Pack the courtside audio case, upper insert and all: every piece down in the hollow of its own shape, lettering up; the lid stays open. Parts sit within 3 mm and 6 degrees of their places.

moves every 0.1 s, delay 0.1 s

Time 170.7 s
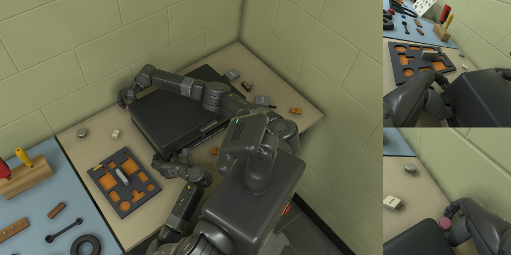C555 R426812493501598482409508541038t515520625i523573626m506574625r490540566l479539559e519756461 L469807428480547586594484530048t515485624i524422625m506421625r490460566l479461559e471805328

Rt500505500i500494500m500495500
Rt500504500i500494500m500495500
Rt500504500i500494500m500495500
Rt501500500i500498500m500495500 Lt504499500
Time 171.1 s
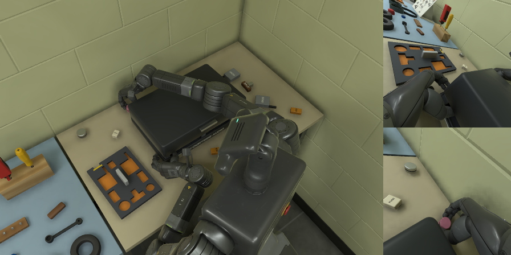C555 R426812493501598483409508541026t515525625i524566626m506567625r490540566l479539559e520756462 L469807428480547586594484530049t515485625i524422625m506421625r490460566l479461559e471805328

Rt501504499i500496499m500498499
Rt501513497i499493498m500496498r500501498l500500498
Rt501521494i499490497m500493497r500500497
Rt502522494i498490497m499492497r500500497l501500497
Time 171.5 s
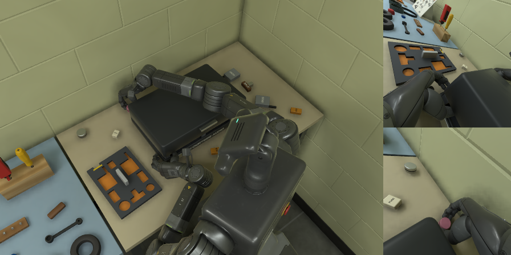C555 R426812493501598483409508541023t515527624i524564626m507566625r490540564l478540558e519756462 L469807428480547586594484530048t515485625i524422625m506421625r490460566l479461559e471805328

Rt502521494i498488497m499491497r500500497
Ri498488496r500500497l501501498
Rr500500497l500500498
R500494499r500500497l500500498
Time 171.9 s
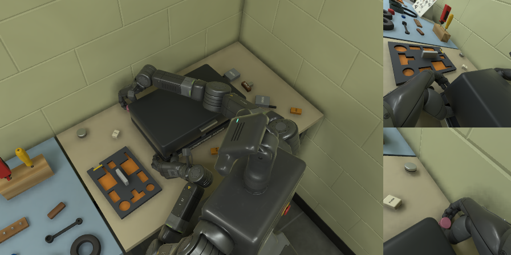C555 R426812493501598483409508541022t514527624i524564626m506565625r490540561l479540555e519756462 L469807428480547586594484530048t515485625i524422625m506421625r490460566l479461559e471805328

R500486499
R500472499r500501497l500501498
R500460498
R499450496 Lt504498499
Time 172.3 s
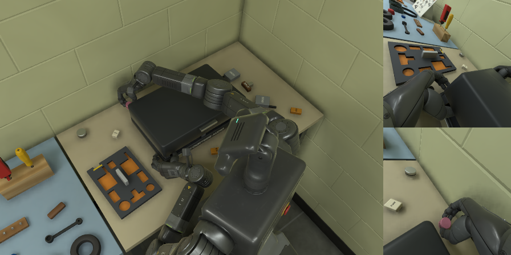C555 R426802493501598483409508541022t514527624i524564626m506565625r491541557l479541553e521752464 L469807428480547586594484530049t515485625i524422625m506421625r490460566l479461559e470805328

R498446493r499501499l500501498
R493450482
R487459466e493481500 Lt504500500
R480478448r500502499
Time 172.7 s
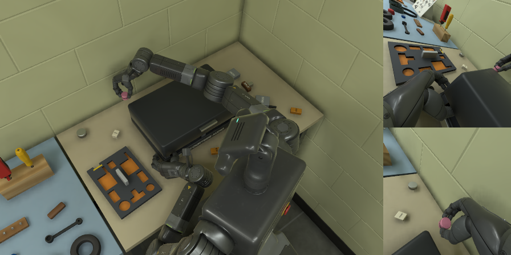C555 R424785489501599483409508541022t514527624i524564626m506565625r490542556l478542551e521746466 L469807428480547586594484530047t515484624i524422625m506421625r490460566l479461559e470805328

R475500437 Lt504500501
R473523431
R473537430
R475546434
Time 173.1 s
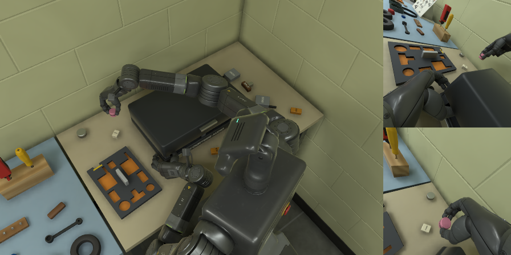C555 R413790460501599483409508541022t514527624i524564626m506565625r490543556l478542551e513749459 L469807428480547586594484530048t515485624i524422625m506421625r490460566l479461559e471805328

R479548443
R485542460
R492532477e491511485 Lt503499500
R497519491500500500500e496505493
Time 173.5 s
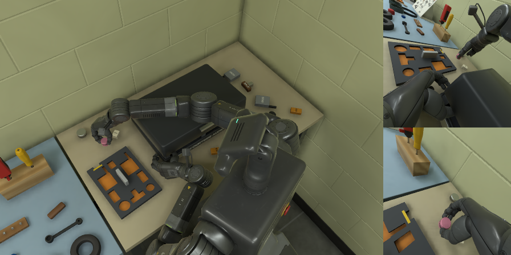C555 R406807442501599483409508541022t514527624i524564626m506565625r490543556l478542551e507757449 L469807428480547586594484530049t515485624i524422625m506421625r490460566l479461559e471805328

R500507497
hold
hold
hold
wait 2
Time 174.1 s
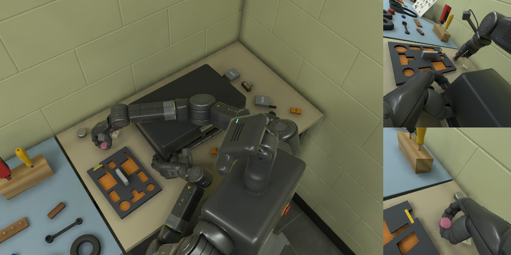C555 R406809442502598483409509541022t514527624i524564626m506565625r490543556l478542551e506758448 L469807428480547586594484530049t515485624i524422625m506421625r490460566l479461559e471805328

R501499500
hold
R501499500
Lt504498500
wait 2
R500500500
R500502500
R501504499 Lt503498501
R501505499
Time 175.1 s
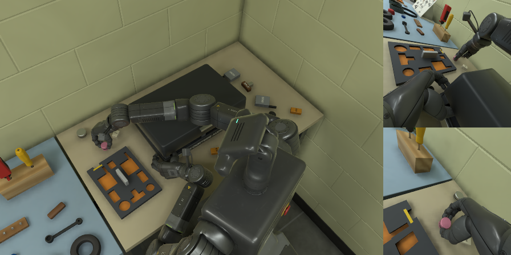C555 R406810442502598483409509541022t514527624i524564626m506565625r490543556l478542551e506758448 L469807428480547586594484530048t515485624i524422625m506421625r490460566l479461559e471805328

R501504499
R500502499
R500501499 Lt504498500
hold
